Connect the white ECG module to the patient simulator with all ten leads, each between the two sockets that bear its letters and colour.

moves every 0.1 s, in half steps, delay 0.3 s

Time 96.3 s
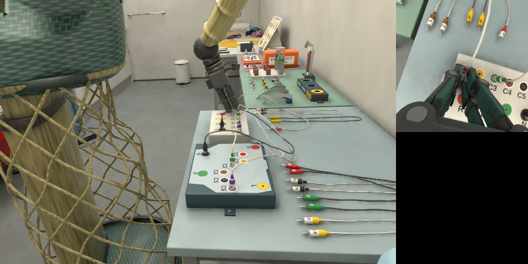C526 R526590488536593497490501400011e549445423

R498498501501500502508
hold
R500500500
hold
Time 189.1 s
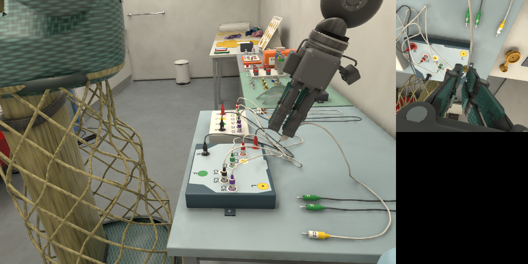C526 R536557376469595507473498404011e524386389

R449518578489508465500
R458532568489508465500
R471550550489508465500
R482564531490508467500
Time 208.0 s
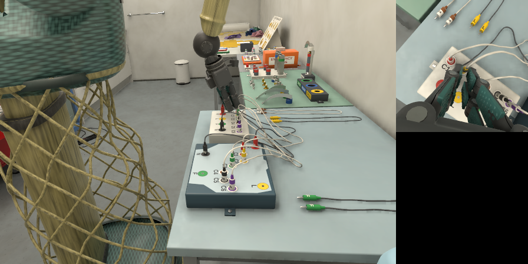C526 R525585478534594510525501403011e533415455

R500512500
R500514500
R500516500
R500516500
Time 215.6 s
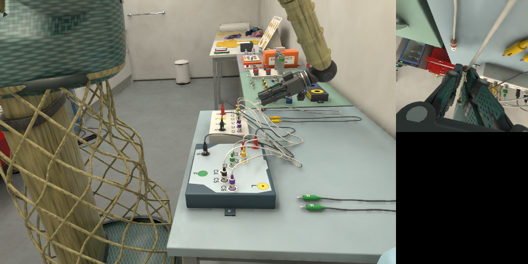C526 R559586503414549516482501402011e543459454

R483430488505508464500
R479440479505508464500
R475450472507508465500
R468464462507506465500
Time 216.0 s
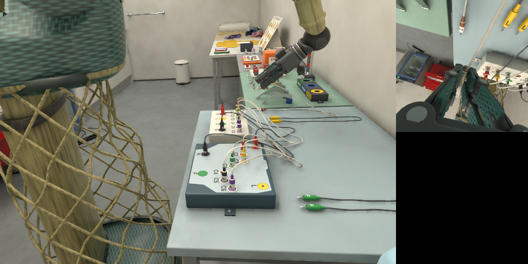C526 R557569502432570521478507403011e538425451

R461474452507506465500
R452484443506504466500
R448492434505502464500
R444500427505502464500
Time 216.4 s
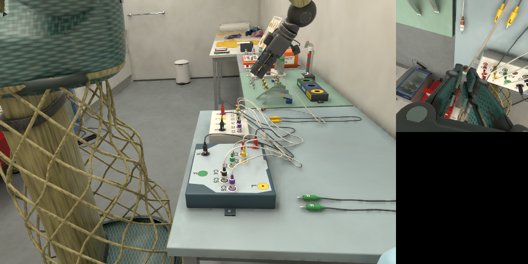C526 R550559495454584528476519405011e531402441

R442504424503500465500
R444508427498498465500
R447514433492498466500
R452520443484498468500
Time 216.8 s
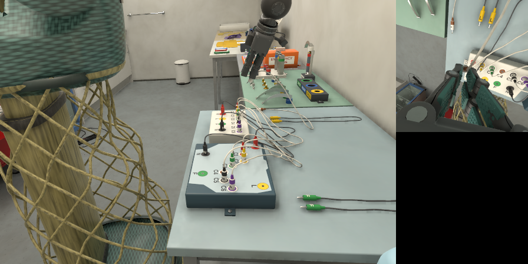C526 R538558480479592533481529406011e528391422

R464528458479500470500
R474536470475500472500
R481544480472500474500
R488554490472502476500e492540647
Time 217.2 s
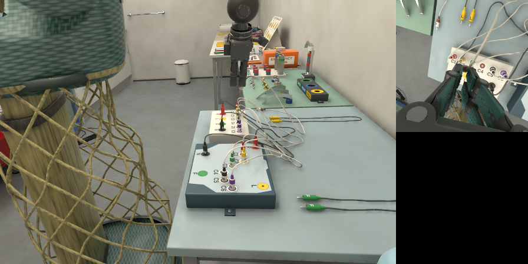C526 R527561466503597526489526404011e528390419

R495564498472504476500e495562648
R499562503477504476500e500572623
R500554504485502478500e514572569
R499540503493502486500e523560520
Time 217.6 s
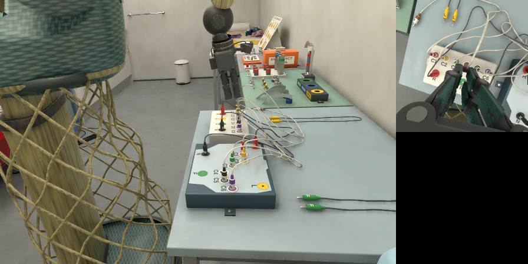C526 R523572462521597507492509401011e527399447

R500526500497502490500e525542492
R503512501
hold
R499500503
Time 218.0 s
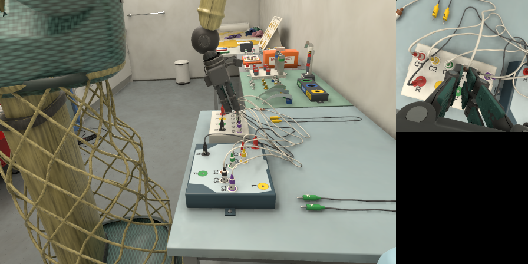C526 R523582463534594497490500400011e531411455

hold
hold
hold
hold
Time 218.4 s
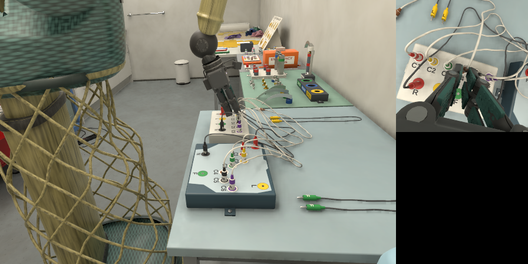C526 R523583463535594497490500400011e531412455

R501502502
R500506500
R500510500
R500512500
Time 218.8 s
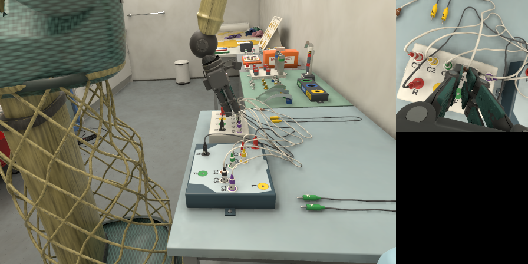C526 R523583463535594497490500400011e531412455

R500510500
R498510501
R498510501
R500512500
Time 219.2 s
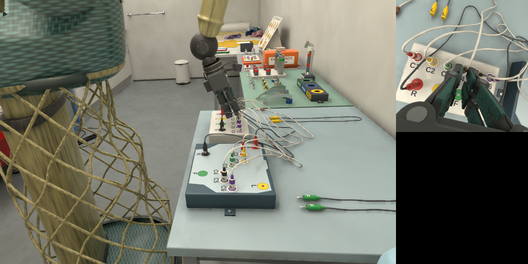C526 R523585463535594497490500400011e533415455

R500512500
R500514500
R500516500
R500518500501498502500
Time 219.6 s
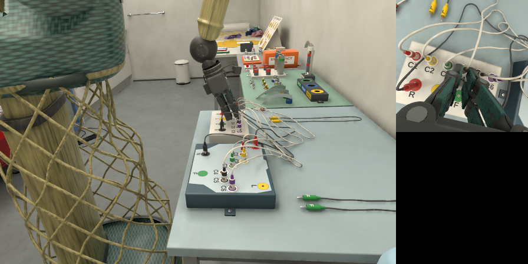C526 R523587463536593497490500400011e533417455

R500520500
R500524500
R502524499
R500500500500500500500
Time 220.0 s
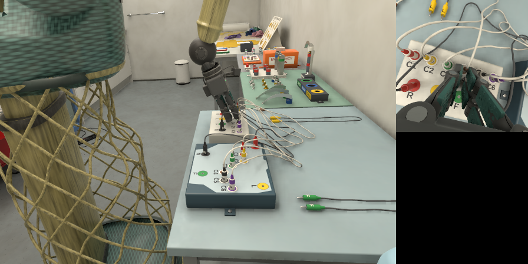C526 R523588463537593497491500400011e534419455

R500498500501500502500
hold
hold
hold
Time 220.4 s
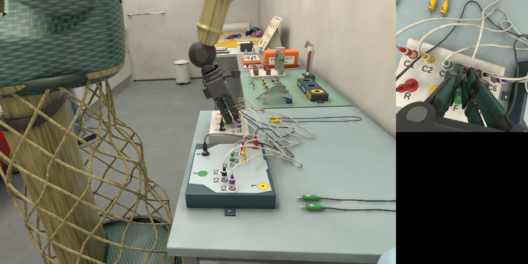C526 R523590463537593497491500400011e535420455

hold
R501498502498500501510
R500498500499500503508
hold
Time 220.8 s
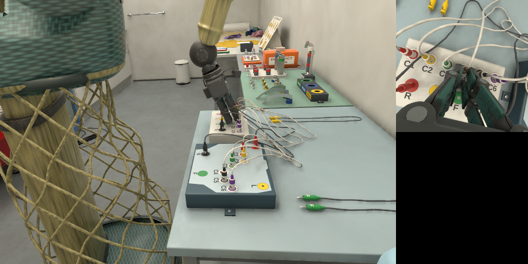C526 R523590463536593497491501400011e535420454

hold
hold
R498492501502502504500
R499482503502502508500
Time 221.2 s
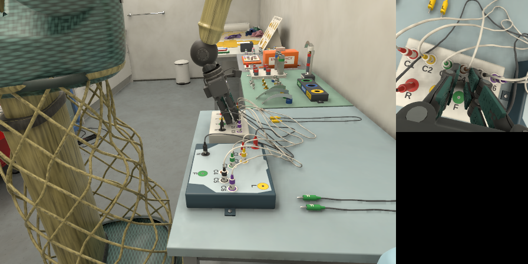C526 R523590463535594497491500400019e534419455

R503466501505504515500
R502450499508506525500
R504440498512506530500
R503434501516506532500
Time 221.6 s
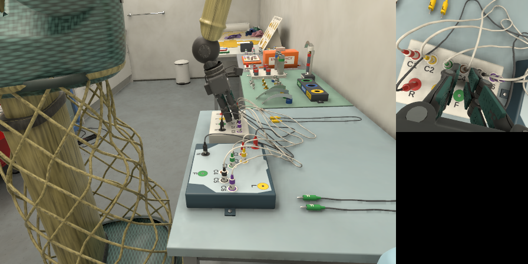C526 R523586463529596498489502401019e533413451

R505434502517508534500
R509436505515508535500
R516444514513508536500
R521452525509510536500
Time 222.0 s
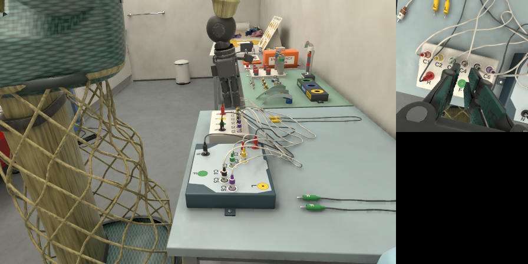C526 R524572463506599508483509402019e527395439

R534468537507510537500
R544482549509508536500
R555496562509508536500e514542542
R563508569509506536500e537562517
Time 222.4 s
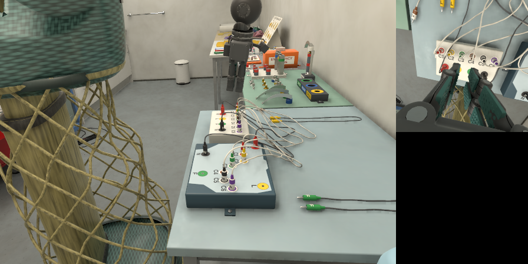C526 R529562468481597516473511404019e519387448

R564514576509506536500e549576505
R565516577508506534500e553586499
R564518576508506534500e561596479
R563518574509508536500e560604477
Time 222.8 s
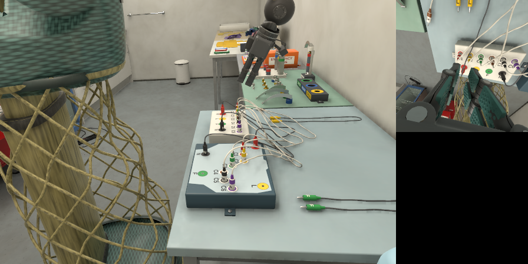C526 R542562482456587523466508406019e525399454

R560526567511508535500
R552536561510506533500
R542550553511506532500
R532562542514508533500
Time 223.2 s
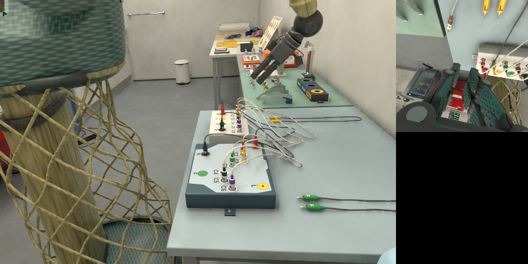C526 R556566498436571530460503408019e537422452

R520574526513508531500
R511578513513508527500
R501572506513508522500
R496560502511506517500
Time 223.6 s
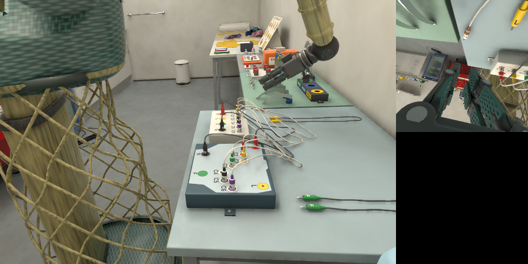C526 R564579507422551537456500410019e544454449

R496540502507504510500
R498522501503504505500
R498510501
hold
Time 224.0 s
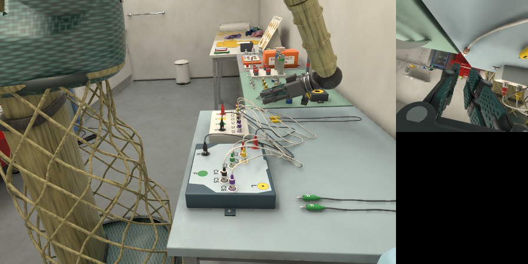C526 R564592507418537543453500412019e545476445

hold
hold
R493508508
R486518516
R485526514501500502500
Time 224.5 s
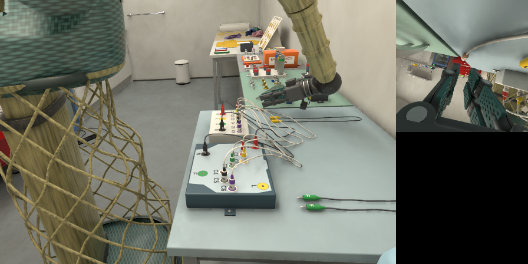C526 R564593507418536544452499412019e545478445

R489528510
R496522504
R499510503
R498504501
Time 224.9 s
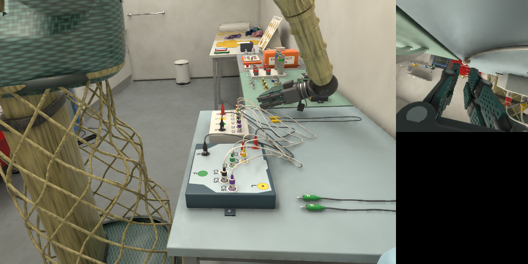C526 R561598510418535544452499412019e544483446

hold
hold
R500500500500500500481
hold
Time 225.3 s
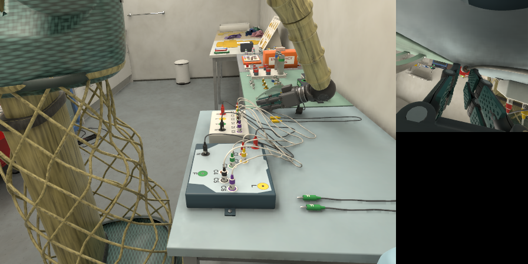C526 R561600510418535545452500412019e544485447

hold
hold
R499492498
R499476498499500498500
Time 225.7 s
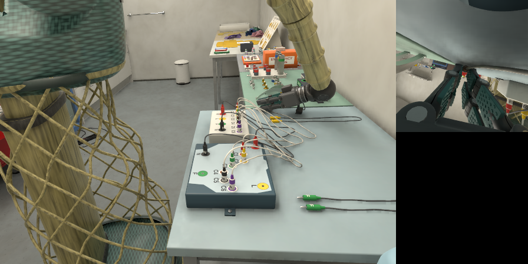C526 R561600510418535545452500412011e544485447

R498454501497502495500
R496432502492506488500e507386505
R495414503488508481500
R495404503487510478500
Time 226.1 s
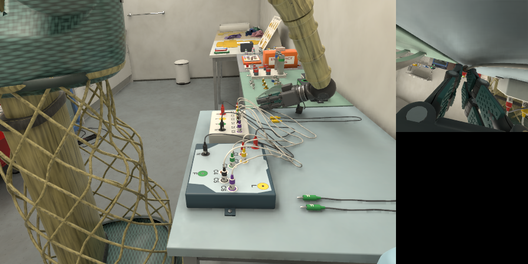C526 R561596510418536545452500412011e545477446

R493400499484510477500
R491398495481512476500
R486406480480512474500e454340516
R481420461480512474500
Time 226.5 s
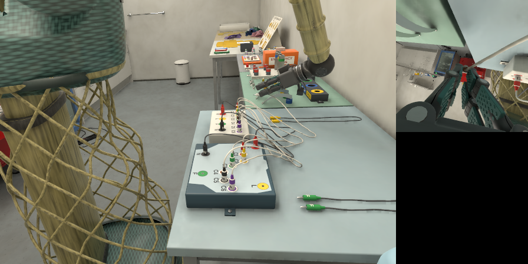C526 R560578511428551547446500416011e544444447

R476444438480512477500
R473468418479510479500
R471488405479510484500
R469498401480508486500
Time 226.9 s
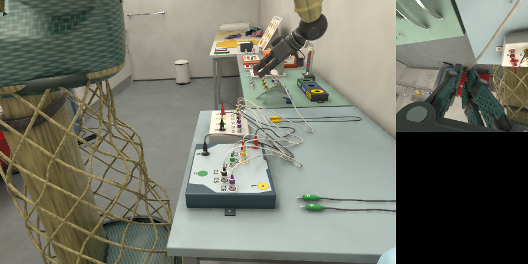C526 R556559505444570544437500422011e533411448

R469502401480508486500e470448497
R469502401481508485500e470452499
R468502400480508483500e474458493
R469504401480508486500
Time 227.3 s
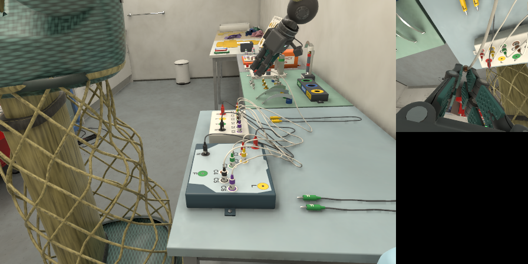C526 R549556484458583537431497427011e526397445

R469504401480508486500
R471504401480508486500
R471506401480508486500
R471506401481508485500
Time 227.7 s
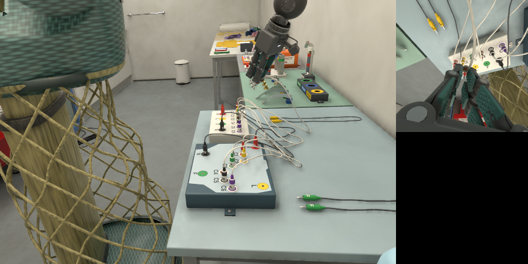C526 R542557463470592527426495433011e522388442

R469506401481508485500
R471506401480508486500
R471506401479510484500
R471506401479510484500
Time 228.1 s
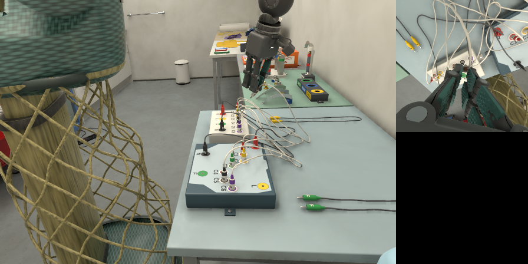C526 R536558441483597515421496439011e520383434

R471506401481508485500
R471508401481508485500
R471512401480510486500
R468516404480510486500
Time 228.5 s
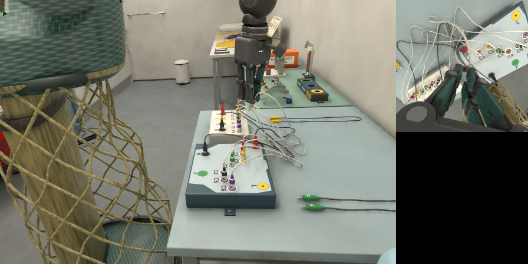C526 R529559419495600501417497445011e521380420

R461532421477510485500
R451558446477510485500
R449574474479508488500
R454576498485506492500
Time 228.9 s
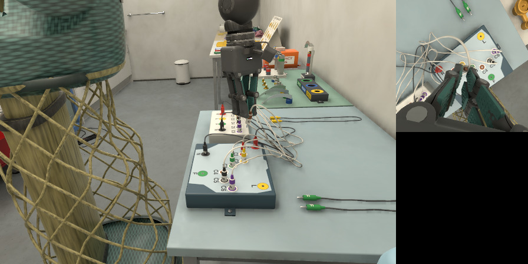C526 R522561398506599487413499451011e524385399

R461566510488504495500
R466552512491504495500
R476536510494504496500
R487522504496502497500
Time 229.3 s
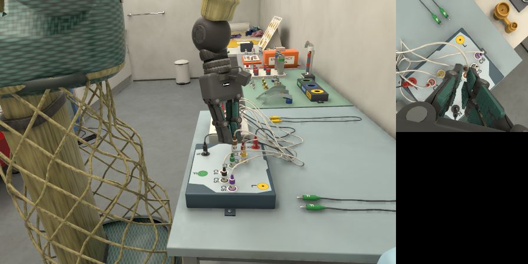C526 R511576393513595473410500456011e538408395

R494512501
hold
R498500501
hold
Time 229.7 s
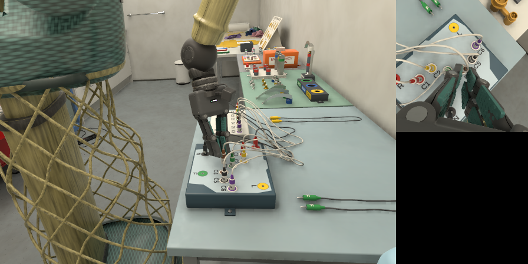C526 R507583395515594468409500458011e542418397

hold
R500502500
R500506500
R500508500
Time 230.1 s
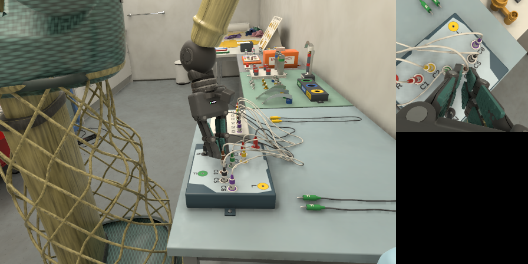C526 R507583395515594468409500458011e542418397

R500510500
R500510500
R500510500
R501510502
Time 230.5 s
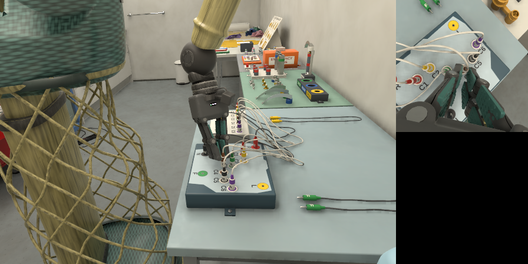C526 R507585395515594468409500458011e543420396

R499510503
R499512503
R501516502
R501516502
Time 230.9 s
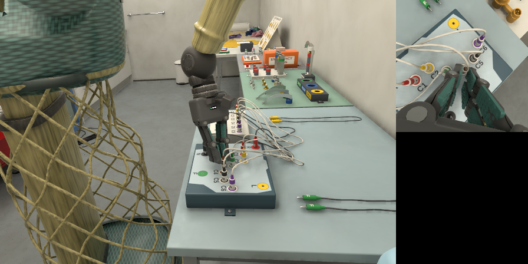C526 R507587395515593468409500458011e544422397

R501516502
R501520502
R502524499504500503500
R502522499
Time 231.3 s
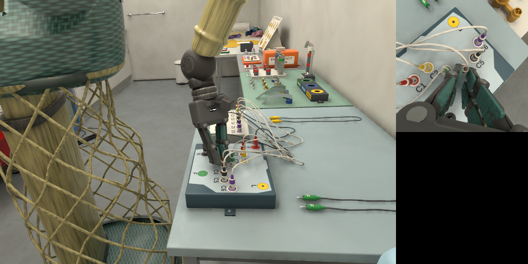C526 R507588395515593467409500458011e545424398

R500500500500500500500
R501496502503500501500
hold
hold
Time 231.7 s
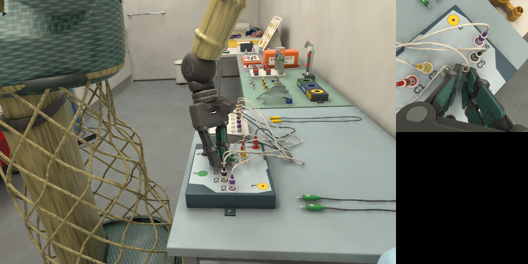C526 R507590395515593466409500459011e545426399

hold
hold
R500500500500500500500
hold
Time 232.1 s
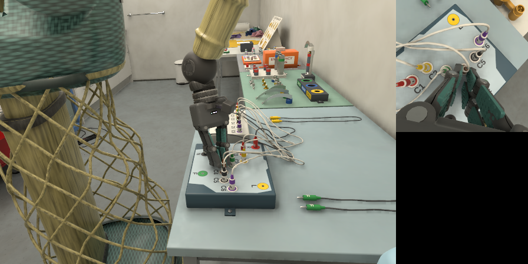C526 R507590395514594468409500459011e545425397

hold
hold
R501500502500500500510
R501500502500500500508
hold
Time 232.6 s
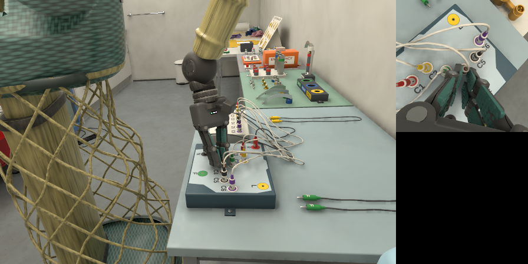C526 R507590395514594468409500459011e545425397

hold
hold
R500490500503498501500
R504476498507494505500
R507456496513490509500
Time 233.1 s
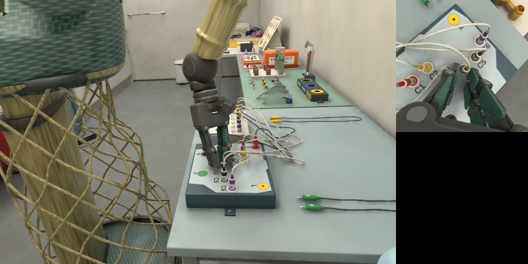C526 R507590395514594468409500459019e545425397

R511438495519486511500
R515426490524484513500
R519420488526484516500
R525426488527482518500
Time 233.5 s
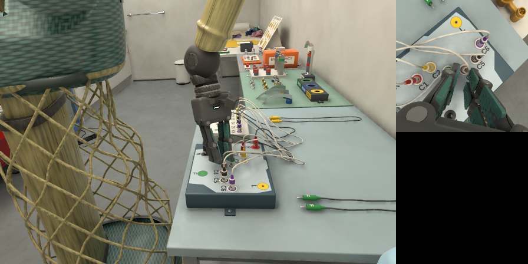C526 R509583394511596475411499454019e538411390

R531440487526480521500
R539456483525480523500
R548470481523482524500
R556484477521482525500
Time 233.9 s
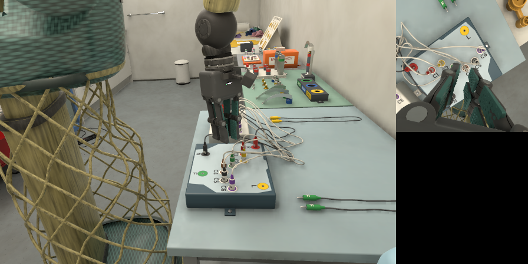C526 R513567392502600496419499442019e523388382

R559496475520482526500
R562504476518482527500
R562508476518482527500
R562510476520482526500
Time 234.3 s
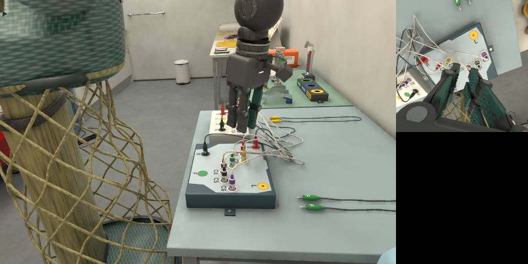C526 R524561387483598512428496430019e523385387

R561510474520482526500
R563510474520480526500
R564510475520480526500
R562514476520482526500
